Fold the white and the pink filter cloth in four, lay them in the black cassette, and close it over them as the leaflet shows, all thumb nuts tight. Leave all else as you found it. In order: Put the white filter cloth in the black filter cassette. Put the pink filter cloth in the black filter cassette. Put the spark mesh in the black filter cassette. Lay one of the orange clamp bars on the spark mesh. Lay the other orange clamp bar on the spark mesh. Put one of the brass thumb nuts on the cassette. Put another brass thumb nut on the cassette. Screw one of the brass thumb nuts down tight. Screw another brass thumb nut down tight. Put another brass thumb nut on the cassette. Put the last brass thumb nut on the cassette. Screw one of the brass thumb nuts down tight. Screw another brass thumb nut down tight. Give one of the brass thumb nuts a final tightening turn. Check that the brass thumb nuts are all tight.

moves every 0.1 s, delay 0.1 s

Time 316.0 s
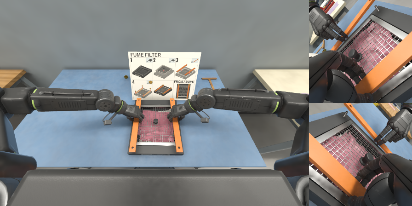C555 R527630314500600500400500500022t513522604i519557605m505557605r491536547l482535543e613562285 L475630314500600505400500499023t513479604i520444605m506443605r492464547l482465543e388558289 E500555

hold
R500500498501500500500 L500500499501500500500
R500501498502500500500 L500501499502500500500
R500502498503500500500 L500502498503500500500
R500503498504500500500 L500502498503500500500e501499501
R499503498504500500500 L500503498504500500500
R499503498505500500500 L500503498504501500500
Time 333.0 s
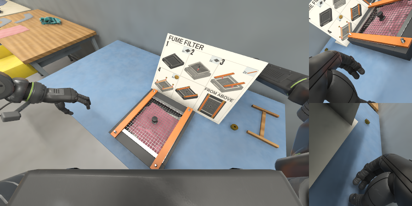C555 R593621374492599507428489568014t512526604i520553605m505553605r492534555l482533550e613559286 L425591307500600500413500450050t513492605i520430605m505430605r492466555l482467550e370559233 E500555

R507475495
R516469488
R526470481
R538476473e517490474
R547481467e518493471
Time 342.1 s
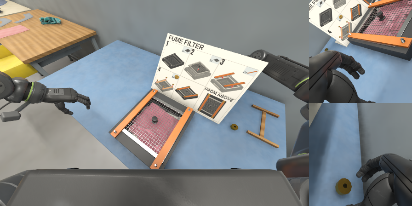C555 R603615378501600500455500589050t512508604i520570605m505570605r492534555l482533550e614557285 L425591307500600500413500450050t513492605i520430605m505430605r492466555l482467550e370560233 E500555

R489521498
R494516498
hold
hold
hold
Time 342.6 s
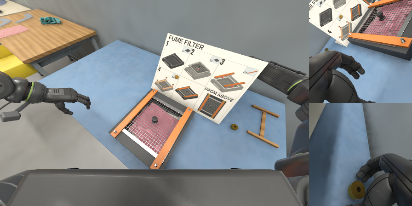C555 R600621377501600500455500589050t512508604i520570605m505570605r492534555l482533550e613560285 L425591307500600500413500450050t513492605i520430605m505430605r492466555l482467550e370560233 E500555

hold
Rt500504500i500498500m500497500
Rt500509500i500492500m500492500
Rt500512500i500488500m500488500
Rt500511500i500488500m500488500
Rt501504500i500498500m500498500
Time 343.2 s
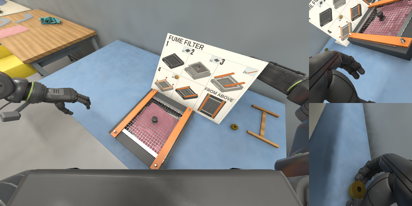C555 R600621377501600500455500589028t512519604i520559606m505559605r492534555l482533550e613560285 L425591307500600500413500450050t513492605i520430605m505430605r492466555l482467550e370560233 E500555

Rt502517496i499492498m500492498r500500498l500500498
Rt503531488i498485495m499486494
Rt504537481i498480492m499480491r500500497
Rt504535482l501500498
Rt504536481i497479492m499478490r500500498
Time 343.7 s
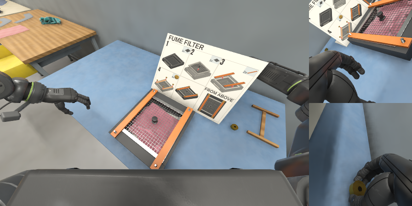C555 R600621377501600500455500589020t513525604i520556605m505558605r492534553l482533548e613560285 L425591307500600500413500450050t513492605i520430605m505430605r492466555l482467550e370560233 E500555

Rt504534482i497481493m499479490r500500498l501500498
Rt504531485i498483494m500481491r500500498l500500498
Rt502526489i499488496m502484494r500500498
Rt500521492i498491497m501487495r500500498l500500498
Rt499517494i498493498m501489496r500500498
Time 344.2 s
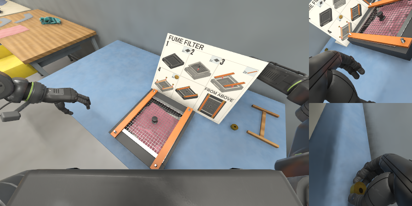C555 R600621377501600500455500589018t514525604i520554604m504558605r492534550l482533545e613560285 L425591307500600500413500450050t513492605i520430605m505430605r492466555l482467550e370560233 E500555

R500498499t498513496i499495499m501491497l500501498
R500492498t499511496i500496499m500492497r499501499
R501484497t499511497i500497499
R505479493t500513496i499496499m500490496r500501499l500501499
R510479488t501519494i499493498m500487495r500501499e509490488
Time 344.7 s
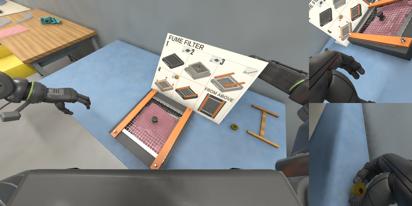C555 R600618377501600500455500589020t512523604i520554604m505558605r491535548l482534543e614559285 L425591307500600500413500450050t513492605i520430605m505430605r492466555l482467550e370560233 E500555

R517481482t502523491i498491497m500485494r500501499e512490484
R524485476t502525490i499490497m500484493e515492477
R529488472r500501500e516495474 Le500496502
R531491471t502524491i499491497e515497473
R523493478t502522492i498492498m499485494
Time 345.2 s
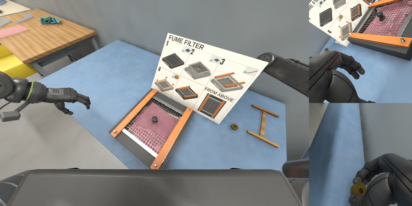C555 R608612369501600500455500589019t512524604i521553604m506558605r492536547l482535542e619555278 L425591307500600500413500450050t513492605i520430605m505430605r492466555l482467550e370560233 E500555

Rt502521493i498493498m499486495
R505498494t502519494i498494499m499488496
Rt501517494i499495498m500489496
Rt501515495i499496498m500490496
Rt501512497i499496499m500491497
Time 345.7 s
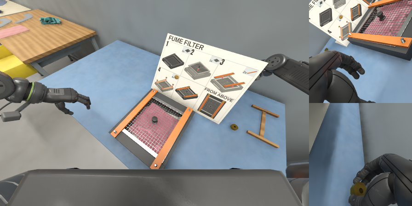C555 R613611365500600500455500589019t512524604i520554605m505558605r492536547l482535542e621555272 L425591307500600500413500450050t513492605i520430605m505430605r492466555l482467550e370559233 E500555

R502498496t501515496i499495499m500488496
R515494486500497500500t502519493i499493498m500486494
R529490474500495500500
R539486463500493501500t501518494i499494498m500488495
R541484456500492501500t501517494
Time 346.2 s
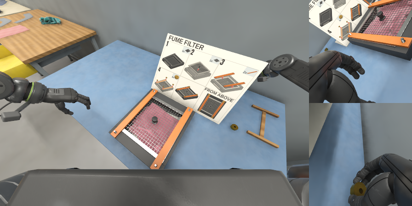C555 R618610361501600500453500588019t513524604i520553605m505558605r492536547l482535542e623555269 L425592307500600500413500450050t513492605i520430605m505430605r492466555l482467550e370559232 E500555

R532483447500490501500
R520482438500487500500
R508481430500484500500i499495499
R498481425500482500500
R487481425499481500500
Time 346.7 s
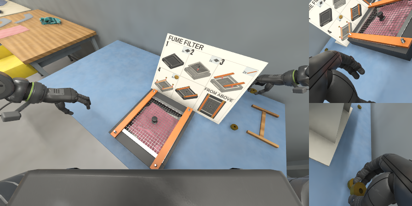C555 R627602336500600501437499578020t513523604i520554605m505558605r492536547l482535542e628554247 L425591307500600500413500450050t513492605i520430605m505430605r492466555l482467550e370559233 E500555

R476482428499479501500t500516495e501501442
R463483434499476501500e498504450 Le501503501
R451484440499474501500t500515496i499496499m500489496
R443484445499472501500e496500465
R438486450499472501500t500515496e495491473 Le500501500
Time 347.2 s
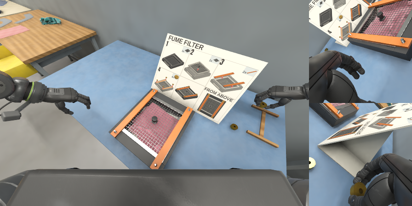C555 R616596313500600501419500558020t513523604i520553605m506557605r492536547l482535542e628555230 L425591308500600500413500450050t513492605i520430605m505430605r492466555l482467550e370560233 E500555

R435487463499476501500t501514496i499497499m499490496
R431489478498481501500
R428491497
R425493511499494501500
R424494522t501517495i499495499m500489496
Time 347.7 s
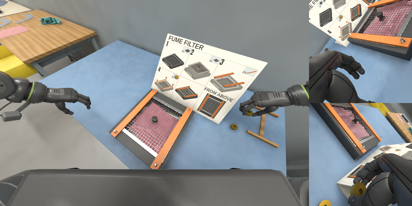C555 R590592303501600500406500534020t513523604i519554605m505557605r492536547l482535542e627552225 L425591308500600500413500450050t513492605i520430605m505430605r492466555l482467550e370560234 E500555

R423495526t501518494i499495498m500488495
R423496530
R424498533t500517494
R426500537500502501500t500518494
R427502540t501521493i499493499m500487495
